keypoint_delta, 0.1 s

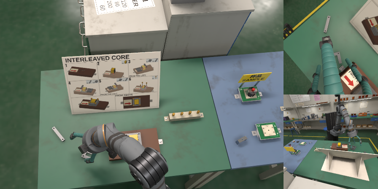R -182 1225 360, -38 91 14, -12 -20 97, 115. Base. Camera 2088, 5 89 45, 100 -5 0

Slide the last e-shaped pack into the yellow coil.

R497506500496500500500500501
